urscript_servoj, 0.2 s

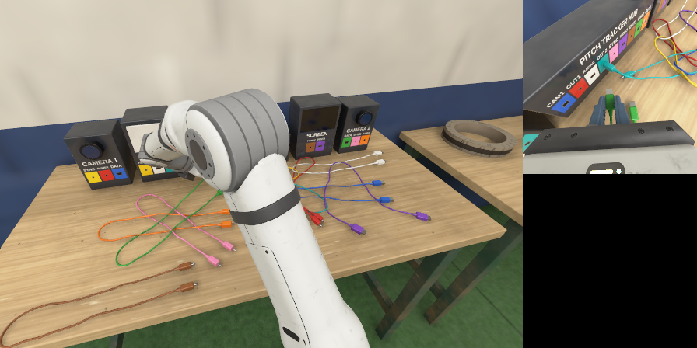R joints -30 29 95 -54 58 106, 652 161 57, 48 -51 -71, -72 -69 0, 15. Torso joints 335. Base. Head -12 38. Camera 8 133 530, 77 -16 -61, -20 -98 0
servoj([-0.5154, 0.5013, 1.6503, -0.9352, 1.0062, 1.8574])
rq_move(221)
set_torso([0.335])
set_base([0.000, 0.000, 0.0000])
set_head([-0.2023, 0.6588])

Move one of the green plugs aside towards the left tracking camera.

servoj([-0.5158, 0.4976, 1.6459, -0.9324, 1.0119, 1.8507])
rq_move(255)
set_base([0.000, 0.000, -0.0004])
set_head([-0.2011, 0.6593])
